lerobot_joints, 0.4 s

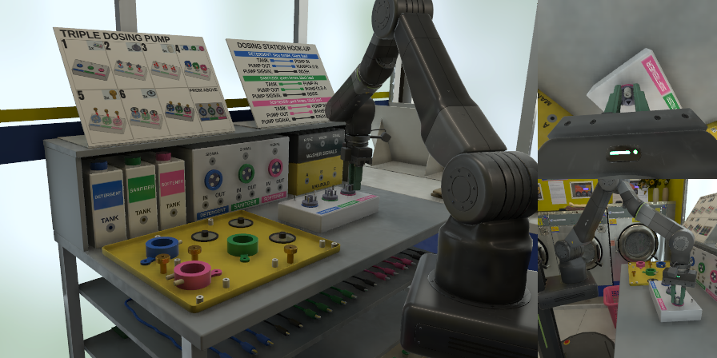R joints 48 52 69 0 59 -88, 407 -488 78, 0 0 -100, -64 77 0, 21. Torso joints 468. Base. Camera 93 826 418, 40 -88 -24, -91 -42 1
{"j1.pos": 48.4, "j2.pos": 52.4, "j3.pos": 68.6, "j4.pos": 0.1, "j5.pos": 58.8, "j6.pos": -87.8, "grip.pos": 19, "t1.pos": 468.2, "forward.pos": 0.0, "left.pos": 0.0, "turn_left.pos": 0.0}

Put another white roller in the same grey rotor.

{"j1.pos": 47.9, "j2.pos": 50.2, "j3.pos": 69.0, "j4.pos": 0.0, "j5.pos": 60.6, "j6.pos": -87.1, "grip.pos": 19, "t1.pos": 468.2, "forward.pos": -0.1, "left.pos": -0.1, "turn_left.pos": 0.0}
